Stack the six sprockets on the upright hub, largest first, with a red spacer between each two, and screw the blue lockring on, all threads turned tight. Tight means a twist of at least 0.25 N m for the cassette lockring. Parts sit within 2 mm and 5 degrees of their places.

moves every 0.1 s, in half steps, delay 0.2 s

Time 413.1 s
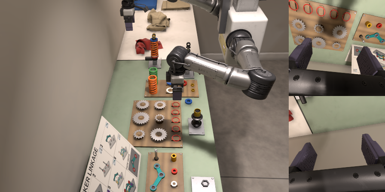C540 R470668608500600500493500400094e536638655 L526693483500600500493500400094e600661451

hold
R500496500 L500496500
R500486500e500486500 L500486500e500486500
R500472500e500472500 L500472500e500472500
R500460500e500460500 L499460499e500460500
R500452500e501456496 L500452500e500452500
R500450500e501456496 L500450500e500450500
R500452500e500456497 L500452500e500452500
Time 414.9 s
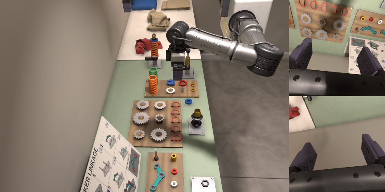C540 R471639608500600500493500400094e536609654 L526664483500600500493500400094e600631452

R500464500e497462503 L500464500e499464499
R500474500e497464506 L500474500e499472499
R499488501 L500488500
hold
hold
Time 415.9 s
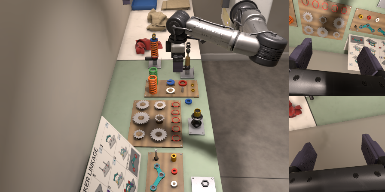C540 R470631608500600500493500400094e536600655 L526655483500600500493500400094e600623451

B500523508
B500533512
L500498497 B501542515
B502549518
B502556520
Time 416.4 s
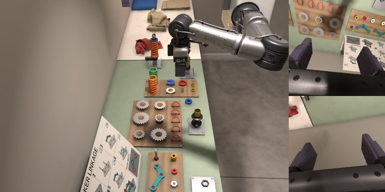C540 R469631591500600500496500400094e533600639 L529655467500600500496500400094e604623438

B503562522
B505567523
B506570525
B507572526
B508572526
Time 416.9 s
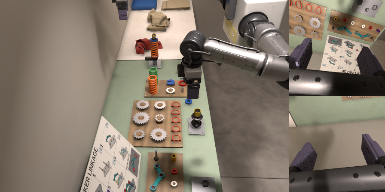C540 R467631545500600500504500400094e527600599 L536655427500600500504500400094e613623404

B510570525
B511567524
B511563523
B511558521
B511552519
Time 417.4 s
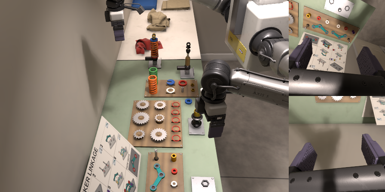C540 R466631500500600500512500401094e521600554 L544655388500600500512500401094e624623368

B510544516
B508535513
B506526509
B505517506
hold
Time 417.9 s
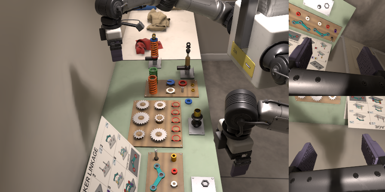C540 R466631466500600500518500402094e518600526 L551655359500600500518500402094e631623346

hold
hold
hold
hold
hold
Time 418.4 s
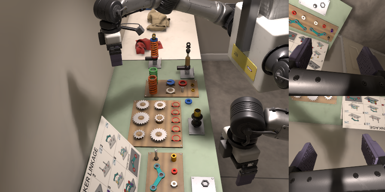C540 R466631463500600500519500402094e517600524 L552655356500600500519500402094e631623344

hold
E495501
E476502
E447505
E414509
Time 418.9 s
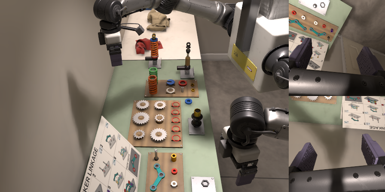C540 R466631462500600500519500402094e517600524 L552655356500600500519500402094e631623344

E383512
E360514
E346515
E343516
E352515
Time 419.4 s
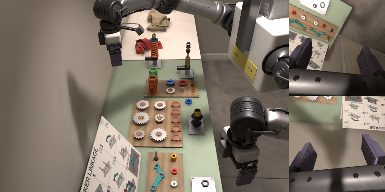C540 R466631462500600500519500402094e517600524 L552655356500600500519500402094e631623344

E371513
E400510
E435507
hold
hold
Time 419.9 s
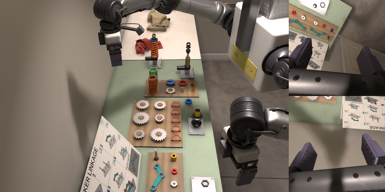C540 R466631462500600500519500402094e517600524 L552655356500600500519500402094e631623344

hold
hold
hold
hold
R505510511
R511522524500498500500
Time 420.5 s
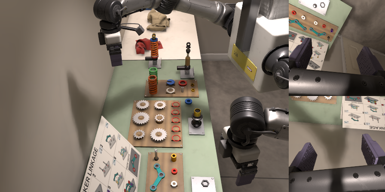C540 R466631462500600500519500402094e517600524 L552655356500600500519500402094e631623344

R517542543500496500500
R522558556500494500500
R527572565500494500500
R530580566500492500500
R530588566499492498500
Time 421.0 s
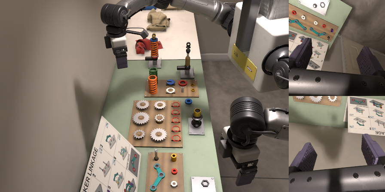C540 R471645475499600500523500403094e513601544 L552655356500600500519500402094e631623344

R527592563499492498500e491526578
R524594560499492498500
R524596555500492500500
R523598550500494500500
R520600546500494500500
